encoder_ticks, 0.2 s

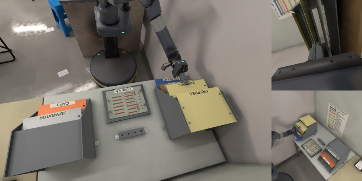R joints -35 72 58 48 -51 55, 758 332 183, 100 0 0, 0 0 -100, 0. Torso joints 524. Base. Camera 1041 -71 798, -42 17 -89, 22 97 8
1650,2865,2703,2592,1469,2672,0,524,0,0,2048

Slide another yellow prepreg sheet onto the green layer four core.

1623,2822,2806,2584,1410,2709,0,524,0,0,2048
